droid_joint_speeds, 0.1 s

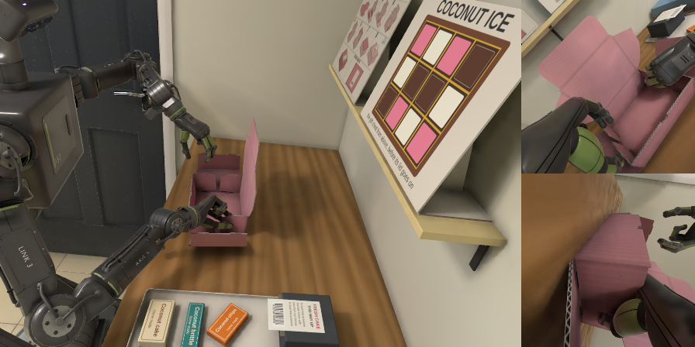R joints 28 34 -48 112 29 -33 -51, 523 -44 47, 87 7 -49, -3 99 10, 0, tips 14 36 125, 24 49 123, 5 49 123, -10 43 56, -22 42 51. L joints 94 61 -93 134 55 -63 59, 431 156 154, 12 -3 -99, -92 38 -12, 51, tips 15 -13 125, 24 -79 126, 7 -79 125, -10 -40 65, -22 -40 58. Torso joints 410. Base. Camera 445 -849 706, 16 84 -51, 99 -13 10

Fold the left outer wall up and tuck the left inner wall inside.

[0.01, 0.00, 0.00, -0.01, 0.01, 0.00, 0.00, 1.00, 0.000, 0.000, 0.000, 0.000, 0.000, 0.000, 0.000, 0.000, 0.000, 0.000, 0.000, 0.000, 0.000, 0.000, 0.000, 0.03, 0.54, -0.04, -0.51, 1.17, 1.00, -2.28, 0.48, 0.000, 0.000, 0.000, 0.000, 0.000, 0.000, -0.010, -0.009, 0.010, 0.000, 0.000, 0.000, 0.000, 0.000, 0.000, 0.000, 0.000, 0.000, 0.00]
